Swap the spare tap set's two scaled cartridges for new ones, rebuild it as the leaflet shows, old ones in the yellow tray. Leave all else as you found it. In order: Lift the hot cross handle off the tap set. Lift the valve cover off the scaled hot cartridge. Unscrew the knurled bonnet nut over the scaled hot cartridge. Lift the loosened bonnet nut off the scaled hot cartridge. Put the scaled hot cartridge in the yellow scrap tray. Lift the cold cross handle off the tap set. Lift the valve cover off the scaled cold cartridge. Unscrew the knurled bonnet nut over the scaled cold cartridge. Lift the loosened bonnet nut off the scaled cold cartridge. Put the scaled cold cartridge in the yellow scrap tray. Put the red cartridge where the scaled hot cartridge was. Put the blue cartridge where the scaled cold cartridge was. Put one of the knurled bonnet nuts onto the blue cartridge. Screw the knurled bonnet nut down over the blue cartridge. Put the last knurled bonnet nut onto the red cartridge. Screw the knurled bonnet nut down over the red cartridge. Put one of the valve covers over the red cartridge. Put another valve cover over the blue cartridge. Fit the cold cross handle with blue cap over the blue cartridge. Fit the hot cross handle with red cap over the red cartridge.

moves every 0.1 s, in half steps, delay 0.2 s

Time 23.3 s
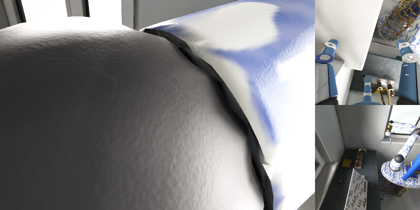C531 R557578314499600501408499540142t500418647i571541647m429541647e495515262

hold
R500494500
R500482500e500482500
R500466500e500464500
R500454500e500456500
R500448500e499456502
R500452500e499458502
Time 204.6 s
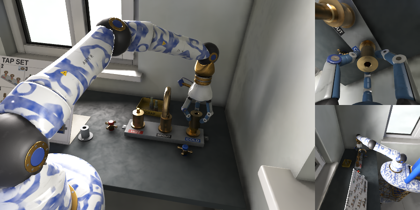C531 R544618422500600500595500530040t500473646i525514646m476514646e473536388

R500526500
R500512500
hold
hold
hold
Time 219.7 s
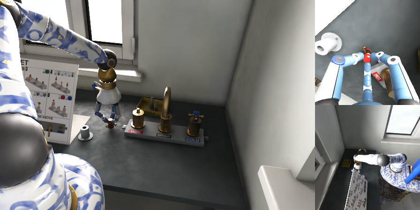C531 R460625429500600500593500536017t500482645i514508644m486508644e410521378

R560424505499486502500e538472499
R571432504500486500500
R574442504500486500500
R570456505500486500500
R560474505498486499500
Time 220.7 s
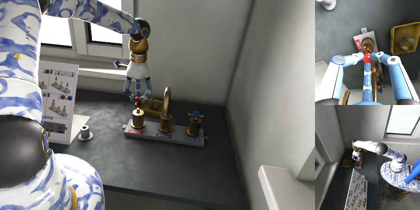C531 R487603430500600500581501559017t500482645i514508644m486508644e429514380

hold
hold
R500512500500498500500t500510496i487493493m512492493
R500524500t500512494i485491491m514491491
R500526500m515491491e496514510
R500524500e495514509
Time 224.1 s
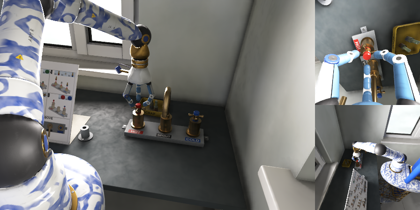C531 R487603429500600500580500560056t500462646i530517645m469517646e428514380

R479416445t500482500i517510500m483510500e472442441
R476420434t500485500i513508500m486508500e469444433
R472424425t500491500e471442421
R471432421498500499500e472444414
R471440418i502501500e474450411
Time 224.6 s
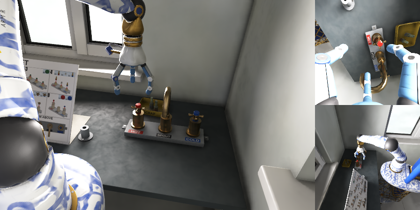C531 R481581413500600501580500560108t500437647i553531646m446531646e421497362

R471456424e479462421
R476474434e483476435
R483492453
R491506471
R495510488
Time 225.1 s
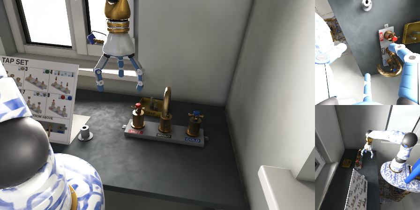C531 R474571394500600501580499560111t500437647i555532646m445531646e416488341

R498504496
hold
hold
hold
hold
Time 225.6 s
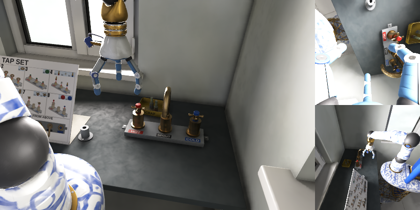C531 R474572393500600500580500560111t500437647i555532646m445531646e415488340

hold
hold
hold
hold
hold
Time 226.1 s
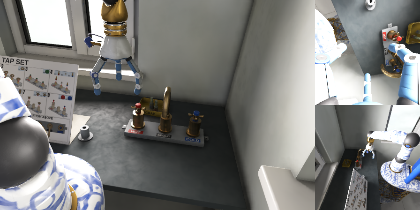C531 R474572393500600500580500560111t500437647i555532646m445531646e415488341

hold
hold
hold
hold
hold
hold
hold
hold
hold
hold
hold
hold
hold
hold
hold
hold
hold
hold
hold
hold
hold
hold
hold
hold
hold
hold
hold
hold
hold
hold
hold
hold
hold
hold
R500500500
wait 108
done
